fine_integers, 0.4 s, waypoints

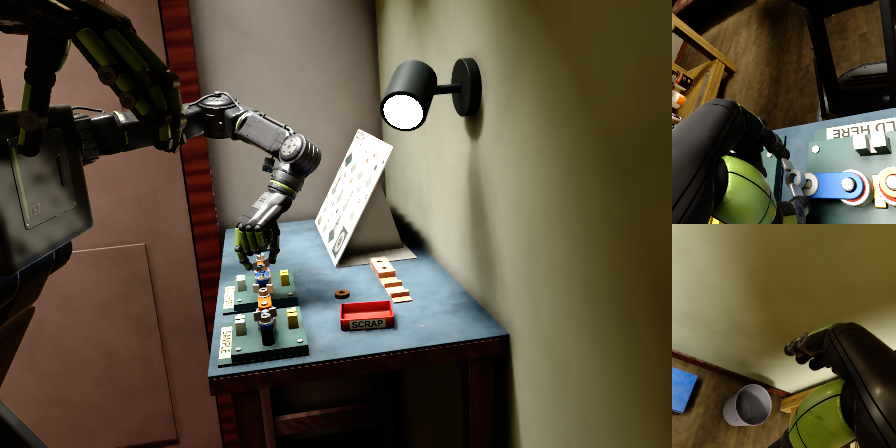R 441 -487 417, -1 0 -100, 100 0 -1, 96, tips 15 -12 123, 21 106 124, 4 106 125, -13 107 122, -28 104 102. L 411 153 97, 0 0 -100, 78 63 0, 21, tips 15 -21 124, 15 -72 125, 6 -43 67, -10 -41 60, -21 -40 54. Base. Camera 662 -946 459, -8 96 -26, 99 7 -8
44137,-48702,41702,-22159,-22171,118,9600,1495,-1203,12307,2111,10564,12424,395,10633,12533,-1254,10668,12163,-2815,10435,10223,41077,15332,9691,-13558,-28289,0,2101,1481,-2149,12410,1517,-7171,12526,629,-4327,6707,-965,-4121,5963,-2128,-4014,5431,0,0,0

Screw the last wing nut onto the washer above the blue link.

44149,-48740,41693,-22156,-22168,112,9600,1492,-1201,12307,2113,10562,12425,393,10631,12533,-1256,10666,12164,-2816,10434,10224,41133,15602,9311,-13591,-28296,10,658,1581,-2649,12310,1584,-6575,12424,629,-4427,6607,-976,-4088,6004,-2128,-4114,5331,-11,0,1
